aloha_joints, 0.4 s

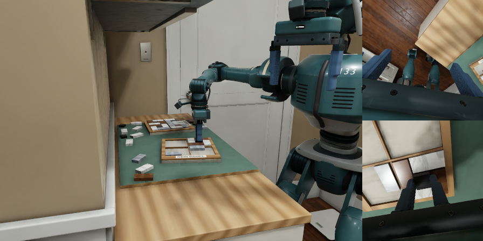R joints 68 96 -75 128 -92 84 -111, 301 -394 55, -1 1 -100, -60 -80 0, 28. L joints 133 18 -111 72 -50 98 -131, 480 96 335, 0 0 -100, 0 -100 0, 110. Torso joints 353. Base. Camera 1024 361 398, -62 -74 -25, -77 64 -1
[2.321, 0.318, -1.937, 1.253, -0.874, 1.714, -2.289, 1.00, 1.187, 1.671, -1.301, 2.236, -1.603, 1.461, -1.931, 0.25, 0.353, 0.000, 0.000, 0.000]

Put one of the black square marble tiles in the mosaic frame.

[2.321, 0.318, -1.937, 1.253, -0.874, 1.714, -2.289, 1.00, 1.175, 1.670, -1.312, 2.235, -1.617, 1.442, -1.929, 0.20, 0.353, 0.000, 0.000, 0.000]
